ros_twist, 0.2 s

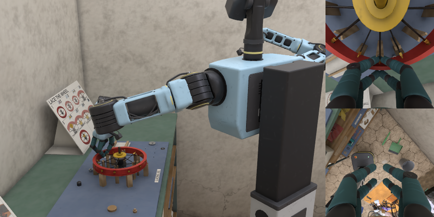R 332 -340 333, 0 0 -100, 0 -100 0, 13, tips 19 -14 131, 19 15 131, -19 15 131, -19 -14 131. L 531 343 88, 23 6 -97, -33 94 -2, 0, tips 18 8 130, 19 -7 130, -19 -5 129, -19 5 129. Base. Camera -688 904 683, 77 -56 -30, -59 -81 -2

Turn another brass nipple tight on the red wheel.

right_twist: {linear: {x: 0.000, y: 0.000, z: 0.000}, angular: {x: 0.00, y: 0.00, z: 0.00}}
right_gripper: {position: 0.013}
right_thumb: {thumb_x: 0.000, thumb_y: 0.000, thumb_z: 0.000}
right_index: {index_x: 0.000, index_y: 0.000, index_z: 0.000}
right_middle: {middle_x: 0.000, middle_y: 0.000, middle_z: 0.000}
right_ring: {ring_x: 0.000, ring_y: 0.000, ring_z: 0.000}
left_twist: {linear: {x: -0.009, y: 0.011, z: -0.005}, angular: {x: -1.11, y: -0.30, z: 0.39}}
left_gripper: {position: 0.000}
left_thumb: {thumb_x: 0.000, thumb_y: 0.000, thumb_z: 0.000}
left_index: {index_x: 0.000, index_y: 0.000, index_z: 0.000}
left_middle: {middle_x: 0.000, middle_y: 0.000, middle_z: 0.000}
left_ring: {ring_x: 0.000, ring_y: 0.000, ring_z: 0.000}
cmd_vel: {linear: {x: 0.000, y: 0.000}, angular: {z: 0.00}}
